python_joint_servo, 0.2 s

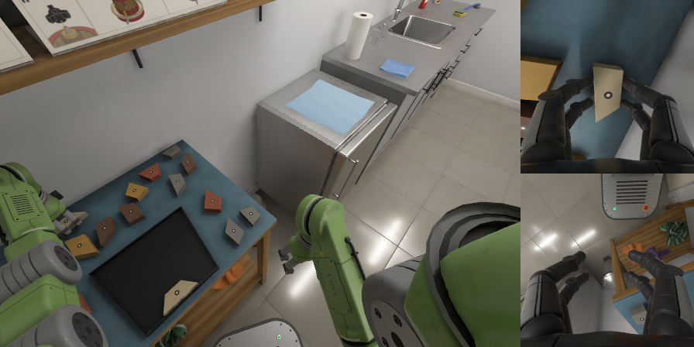R joints -2 -63 67 110 117 151 29, 274 -189 66, 0 0 -100, 0 100 0, 60, tips 18 -38 146, 18 38 147, -18 38 147, -18 -38 147. L joints 29 38 25 31 145 104 -18, 613 499 25, 10 10 -99, 72 68 14, 41, tips 18 28 147, 18 -29 147, -18 -29 146, -18 28 147. Torso joints 781. Base. Camera 105 -19 721, 59 -17 -79, -28 -96 0
right.servo_j([-0.038, -1.099, 1.174, 1.917, 2.041, 2.644, 0.509])
right.gripper.move(0.060)
right.move_thumb(0.018, -0.038, 0.146)
right.move_index(0.018, 0.038, 0.147)
right.move_middle(-0.018, 0.038, 0.147)
right.move_ring(-0.018, -0.038, 0.147)
left.servo_j([0.499, 0.657, 0.438, 0.549, 2.534, 1.817, -0.319])
left.gripper.move(0.041)
left.move_thumb(0.018, 0.028, 0.147)
left.move_index(0.018, -0.029, 0.147)
left.move_middle(-0.018, -0.029, 0.146)
left.move_ring(-0.018, 0.028, 0.147)
torso.move(0.781)
base.move(0.000, 0.000, 0.000)

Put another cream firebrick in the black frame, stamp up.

right.servo_j([-0.038, -1.100, 1.173, 1.919, 2.042, 2.643, 0.509])
right.move_index(0.018, 0.037, 0.147)
right.move_middle(-0.018, 0.037, 0.147)
right.move_ring(-0.018, -0.037, 0.147)
left.servo_j([0.500, 0.650, 0.433, 0.554, 2.539, 1.806, -0.313])
left.gripper.move(0.017)
left.move_thumb(0.018, 0.014, 0.142)
left.move_index(0.018, -0.009, 0.140)
left.move_middle(-0.018, -0.010, 0.141)
left.move_ring(-0.018, 0.008, 0.140)
